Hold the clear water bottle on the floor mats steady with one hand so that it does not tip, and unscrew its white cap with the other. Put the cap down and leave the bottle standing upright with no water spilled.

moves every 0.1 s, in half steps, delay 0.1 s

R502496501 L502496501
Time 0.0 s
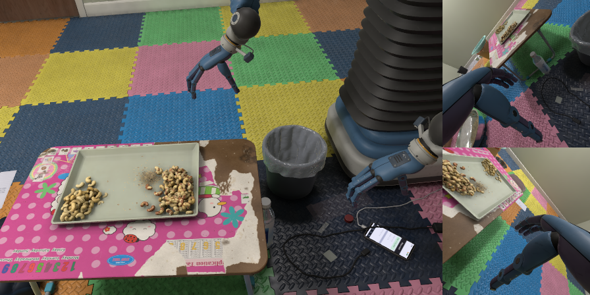C543 R488664494500600500400500492116t515473639i523611642m506611642r489611637e526539596 L591683399500600500600500508116t515527639i523389642m506389642r489388637e735612406

L496502502505498504500t500497501i500504500m500504500r500504500
L487510500512494507500t500495502i500503501m500502500r500505500
L479520501520492511500t500480506i499512502m500506501
L473528502526488513500t500499501i500502500m500502500
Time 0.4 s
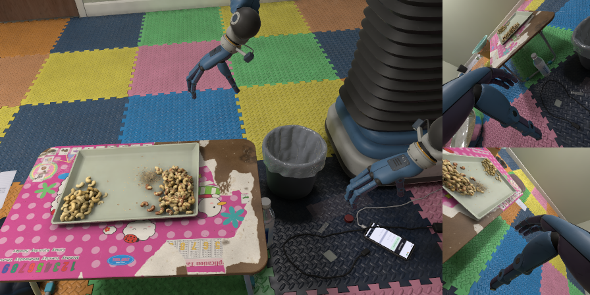C543 R488663494500600500400500492116t515473639i523611642m506611642r489611637e526539596 L588685400496600508599503511110t515518642i523395643m506393642r489393637e734613406

L470532502530486514500
L469534503532486515500
L469534503532486518500
L470534502532486518500
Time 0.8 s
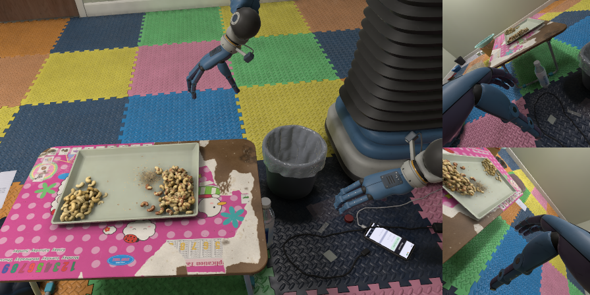C543 R488664494500600500400500492116t515473639i523611642m506611642r489611637e526539596 L581693401483594529597510523114t515523640i523394643m506394642r489393637e730616406

L468534502530486517500
L468534502530486517500e469514491
L469536503530486517500
L470534502530486517500
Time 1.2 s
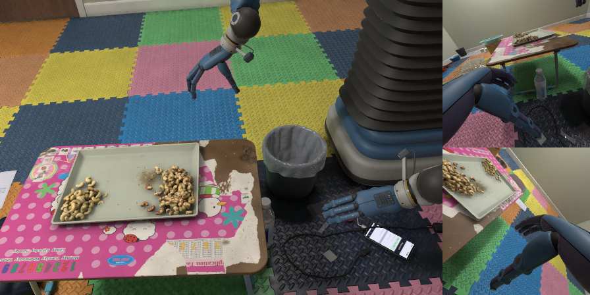C543 R488664494500600500400500492116t515473639i523611642m506611642r489611637e526539596 L573700402469583547592515535114t515523640i523394643m506394642r489393637e725618404

L471536505532486515500
L469536503532484515500
L468536505530484517500
L467536507530486517500
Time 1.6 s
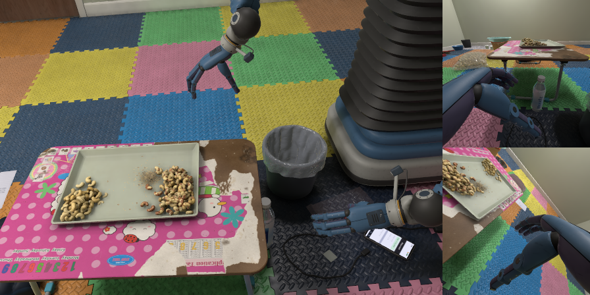C543 R488664494500600500400500492116t515473639i523611642m506611642r489611637e526539596 L566708404455566560586516548114t515523640i523394643m506394642r489393637e717631418

L468538508530486517500
L469538506530486517500
L469538506532486515500
L467536507532486515500
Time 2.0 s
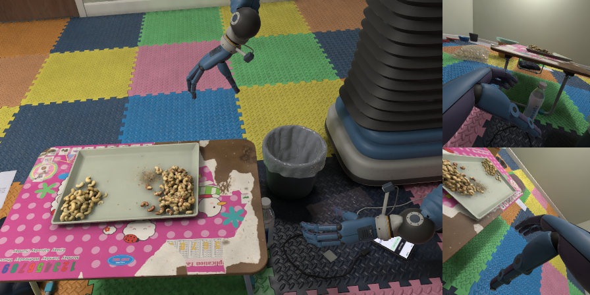C543 R488664494500600500400500492116t515473639i523611642m506611642r489611637e526539596 L559715405442545568579513560114t515523640i523394643m506394642r489393637e703643436

L467538509529486515500
L467540509529486515500
L464544510530486514500
L462546513532486515500
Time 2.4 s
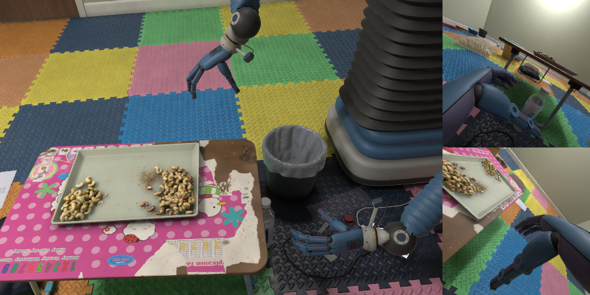C543 R488663494500600500400500492116t515473639i523611642m506611642r489611637e526539596 L551724407431522569572507569114t515523640i523394643m506394642r489393637e686650448

L455554521527486514500e393516525
L448564530524488512500
L451560533515492507500
L461546530506496502500
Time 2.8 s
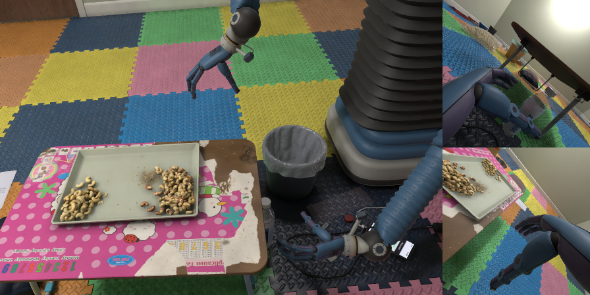C543 R488664494500600500400500492116t515473639i523611642m506611642r489611637e526539596 L540736412424503565565501576114t515523640i523394643m506394642r489393637e663652452

L478526521
L490508510
L499498502
hold
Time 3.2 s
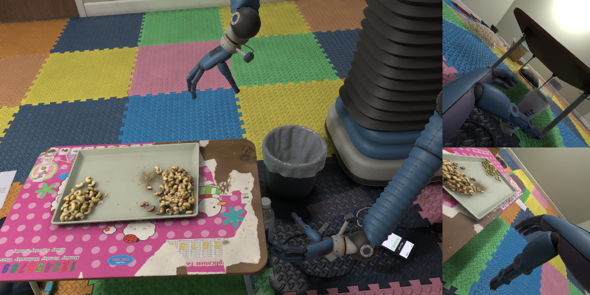C543 R488663494500600500400500492116t515473639i523611642m506611642r489611637e526538596 L537739415424503565565500576114t515523640i523394643m506394642r489393637e656652452

hold
hold
hold
L501494498
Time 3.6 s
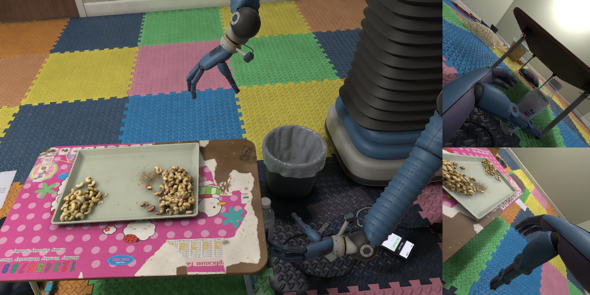C543 R488664494500600500400500492116t515473639i523611642m506611642r489611637e526539596 L537740415424504565565500576114t515523640i523394643m506394642r489393637e657652452

L501492498
hold
hold
hold
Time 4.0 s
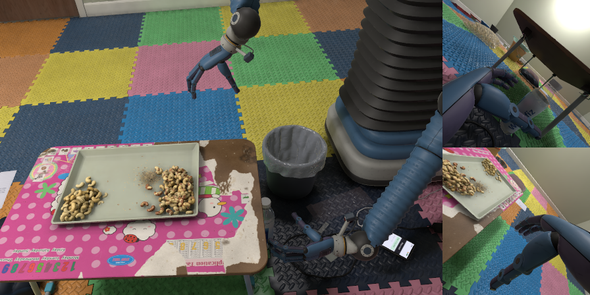C543 R488663494500600500400500492116t515473639i523611642m506611642r489611637e526539596 L538739414424504565565500576114t515523640i523394643m506394642r489393637e657652452

hold
hold
hold
hold
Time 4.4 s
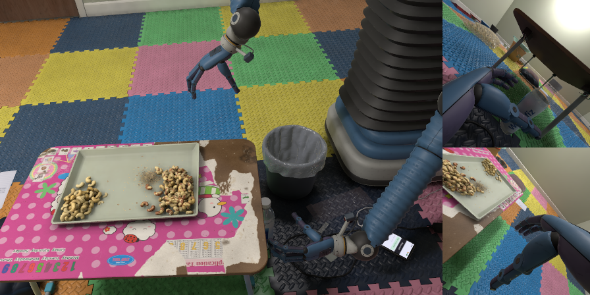C543 R488664494500600500400500492116t515473639i523611642m506611642r489611637e526539596 L538739414424504565565500576114t515523640i523394643m506394642r489393637e657652452

hold
hold
hold
hold
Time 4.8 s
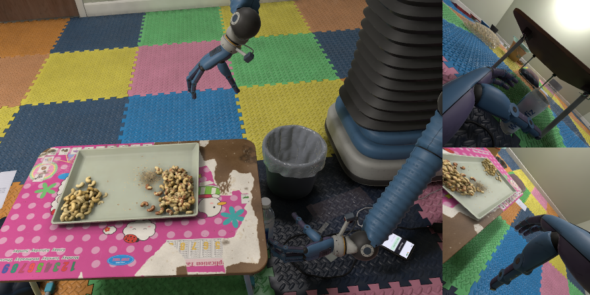C543 R488664494500600500400500492116t515473639i523611642m506611642r489611637e526539596 L538739414424504565565500576114t515523640i523394643m506394642r489393637e657652452

hold
hold
hold
hold
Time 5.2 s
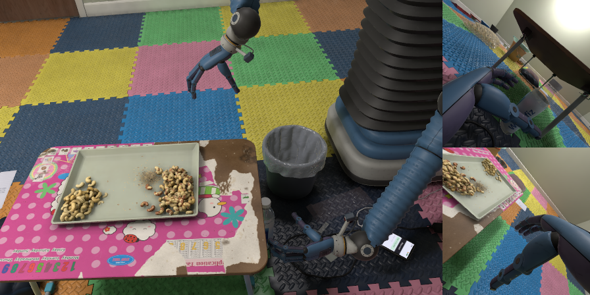C543 R488664494500600500400500492116t515473639i523611642m506611642r489611637e526539596 L538739414424504565565500576114t515523640i523394643m506394642r489393637e657652452

hold
hold
hold
hold
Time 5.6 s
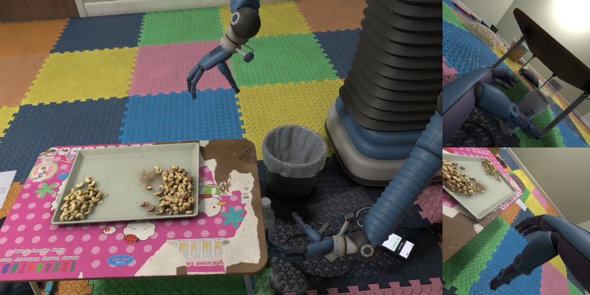C543 R488664494500600500400500492116t515473639i523611642m506611642r489611637e526539596 L538739414424504565565500576114t515523640i523394643m506394642r489393637e657652452

hold
hold
hold
hold
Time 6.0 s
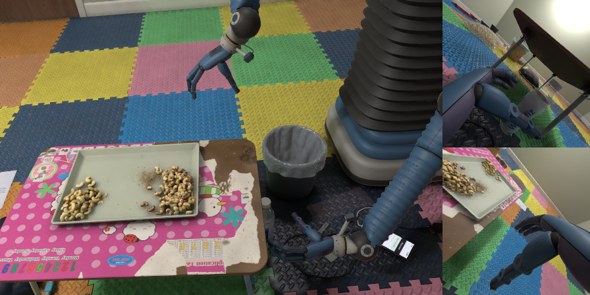C543 R488664494500600500400500492116t515473639i523611642m506611642r489611637e526539596 L538739414424504565565500576114t515523640i523394643m506394642r489393637e657652452

hold
hold
hold
hold
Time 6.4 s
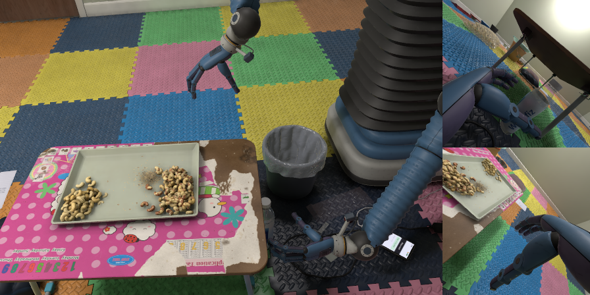C543 R488664494500600500400500492116t515473639i523611642m506611642r489611637e526539596 L538739414424504565565500576114t515523640i523394643m506394642r489393637e657652452

hold
hold
hold
hold
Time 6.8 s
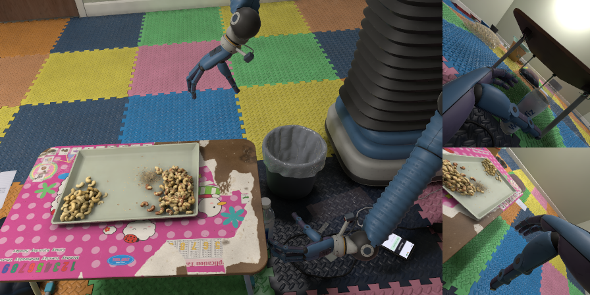C543 R488664494500600500400500492116t515473639i523611642m506611642r489611637e526539596 L538739414424504565565500576114t515523640i523394643m506394642r489393637e657652452

hold
hold
hold
hold
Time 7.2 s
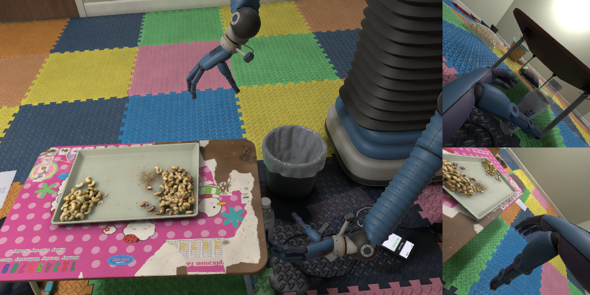C543 R488664494500600500400500492116t515473639i523611642m506611642r489611637e526539596 L538739414424504565565500576114t515523640i523394643m506394642r489393637e657652452

hold
hold
hold
hold
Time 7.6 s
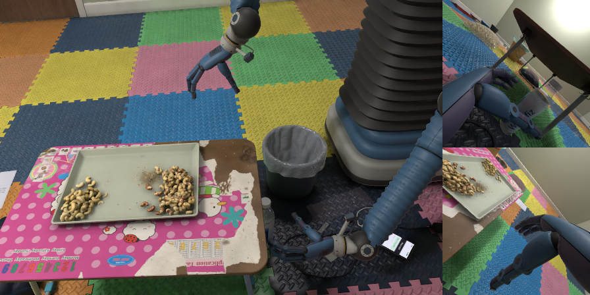C543 R488664494500600500400500492116t515473639i523611642m506611642r489611637e526539596 L538739414424504565565500576114t515523640i523394643m506394642r489393637e657652452

hold
hold
hold
hold
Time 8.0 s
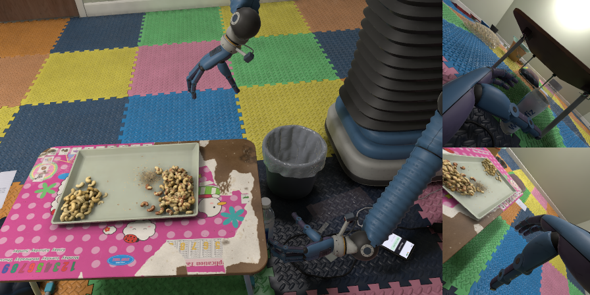C543 R488664494500600500400500492116t515473639i523611642m506611642r489611637e526539596 L538739414424504565565500576114t515523640i523394643m506394642r489393637e657652452

hold
hold
hold
hold
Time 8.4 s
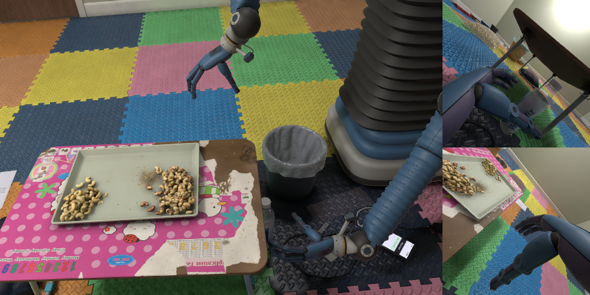C543 R488664494500600500400500492116t515473639i523611642m506611642r489611637e526539596 L538739414424504565565500576114t515523640i523394643m506394642r489393637e657652452

hold
hold
hold
hold
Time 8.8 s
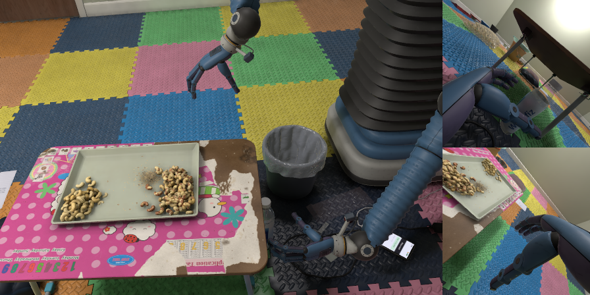C543 R488664494500600500400500492116t515473639i523611642m506611642r489611637e526539596 L538739414424504565565500576114t515523640i523394643m506394642r489393637e657652452

hold
hold
hold
hold
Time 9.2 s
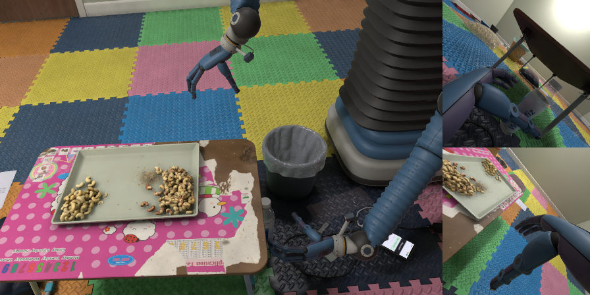C543 R488664494500600500400500492116t515473639i523611642m506611642r489611637e526539596 L538739414424504565565500576114t515523640i523394643m506394642r489393637e657652452

hold
hold
hold
hold
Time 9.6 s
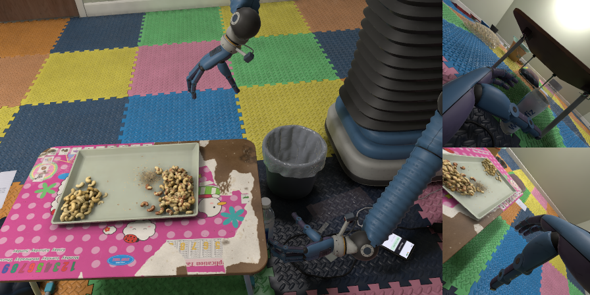C543 R488664494500600500400500492116t515473639i523611642m506611642r489611637e526539596 L538739414424504565565500576114t515523640i523394643m506394642r489393637e657652452

hold
hold
hold
hold
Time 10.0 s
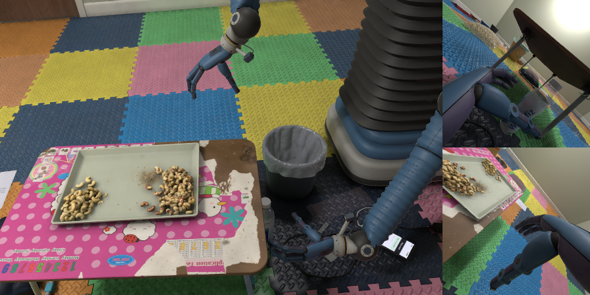C543 R488664494500600500400500492116t515473639i523611642m506611642r489611637e526539596 L538739414424504565565500576114t515523640i523394643m506394642r489393637e657652452

hold
hold
hold
L486496514t500498501i500505500m500505500r500505500
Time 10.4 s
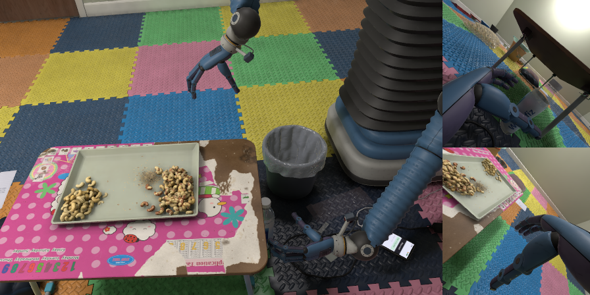C543 R488664494500600500400500492116t515473639i523611642m506611642r489611637e526539596 L538739414424504565565500576114t515523640i523394643m506394642r489393637e657652452

L470498528t500499501i500501500m500502500r500502500
L459498539r500499500
L456498542m500498500r500498500
L451498545
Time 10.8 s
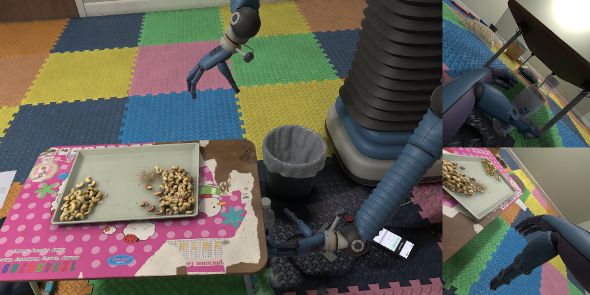C543 R488664494500600500400500492116t515473639i523611642m506611642r489611637e526539596 L530740422424504565565500576111t515521641i523396643m506396642r489395637e652652455

L451498545
L459500544
L467498538
L478498528
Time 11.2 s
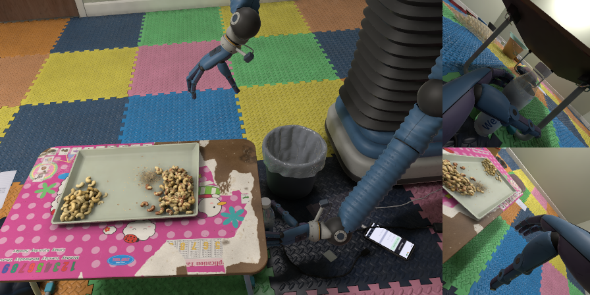C543 R488664494500600500400500492116t515473639i523611642m506611642r489611637e526539596 L521740430424504565565500576111t515521641i523395643m506395642r489395637e645651459

L483494522
L493496512
hold
hold
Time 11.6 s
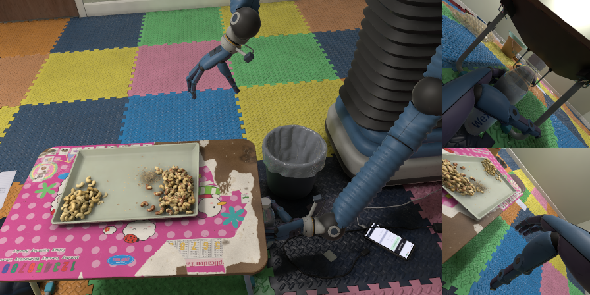C543 R488664494500600500400500492116t515473639i523611642m506611642r489611637e526538596 L519740433424504565565500576111t515521641i523395643m506395642r489395637e643651461

hold
Lt500498501i500501500m500502500r500502500
Lt500495500i500504500m500505500r500505500
Lm500505500r500505500
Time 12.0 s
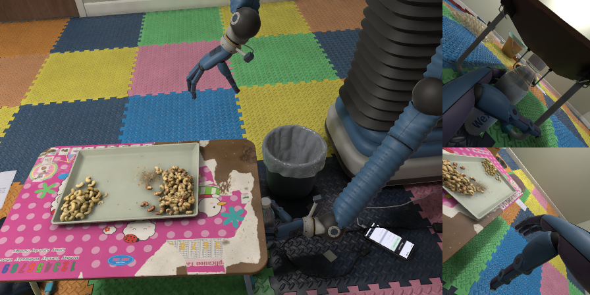C543 R488663494500600500400500492116t515473639i523611642m506611642r489611637e526538596 L519740433424504565565500576108t515520641i523397643m506398642r490397637e643651461

L500496500i500504500m500505500r500505500
Lt500495500i500504500m500505500r500505500
Lt500495503i500504500m500505500r500505500
Lt500491499i500504500m500505500r500505500
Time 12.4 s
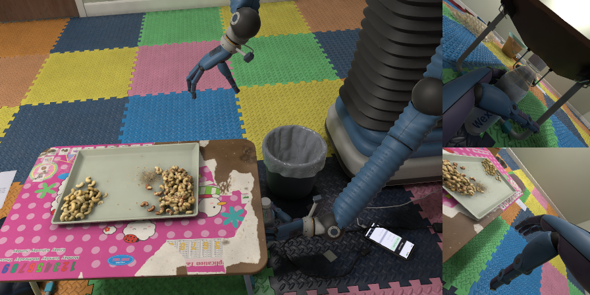C543 R488664494500600500400500492116t515473639i523611642m506611642r489611637e526538596 L519740433424504565565500576094t515513643i523403642m506404642r490404637e643651460

Lt500494498i500504500m500505500r500505500
Li500504500m500505500r500505500
Li500504500m500505500r500505500
Lt499501500i500504500m500505500r500505500
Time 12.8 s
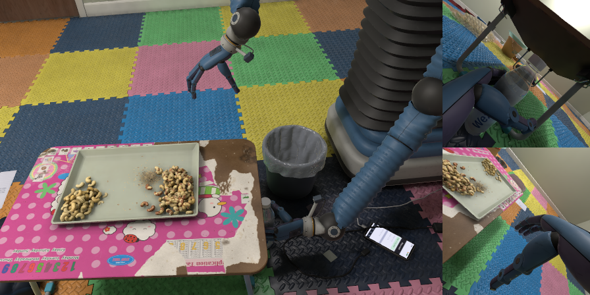C543 R488664494500600500400500492116t515473639i523611642m506611642r489611637e526538596 L519740433424504565565500576085t515509644i523408642m506411642r490410637e643651460

Li500504500m500505500r500505500
Lt500496499i500504500m500505500r500505500
Lt500496500i500505500m500505500r500505500
Lt500496501i500505500m500505500r500505500
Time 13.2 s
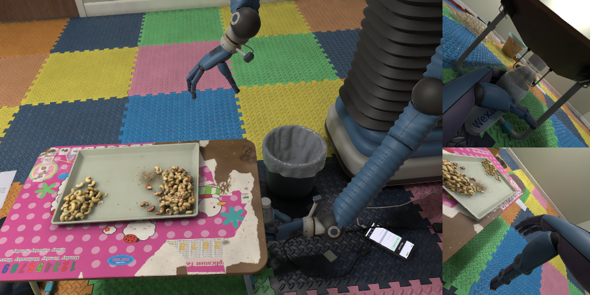C543 R488664494500600500400500492116t515473639i523611642m506611642r489611637e526538596 L519740433424504565565500576075t515506642i523413642m506417642r490417637e643651460

Lt500495501i500505500m500505500r500505500
Lt500501500i500505500m500505500r500505500
Li500505500m500505500r500505500
Li500505500m500505500r500505500
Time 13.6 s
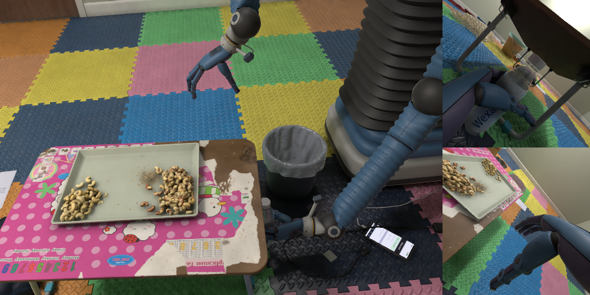C543 R488664494500600500400500492116t515473639i523611642m506611642r489611637e526538596 L519740433424504565565500576068t515505642i523420642m506424642r490424637e643651461

Li500505500m500505500r500505500
Lt500501500i500505500m500505500r500505500
Li500500499m500505500r500505500
Lt500501500i500499500m500505500r500505500
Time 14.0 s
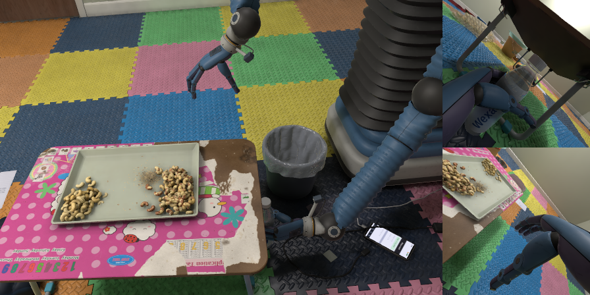C543 R488664494500600500400500492116t515473639i523611642m506611642r489611637e526538596 L519740433424504565565500576063t515506642i523425642m506431642r490430637e643651460

Lt500502499m500505500r500505500
Lm500505500r500501500
Lm500505500r500499500
Lm500505500
